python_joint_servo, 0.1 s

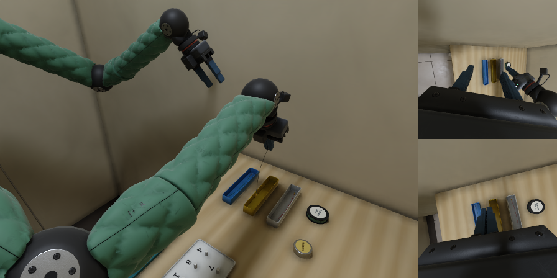R joints 52 35 -52 87 -124 71 5, 950 -187 170, 40 27 -88, 56 -83 0, 1. L joints 50 24 -44 107 40 -88 76, 852 23 315, 52 -28 -81, 26 -85 46, 60. Torso joints 806. Camera 565 -740 566, 29 82 -50, 94 -33 0
right.servo_j([0.914, 0.608, -0.914, 1.512, -2.165, 1.238, 0.087])
right.gripper.move(0.001)
left.servo_j([0.866, 0.415, -0.769, 1.859, 0.691, -1.541, 1.329])
left.gripper.move(0.060)
torso.move(0.806)

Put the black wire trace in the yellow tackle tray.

right.servo_j([0.908, 0.606, -0.916, 1.506, -2.169, 1.229, 0.085])
right.gripper.move(0.000)
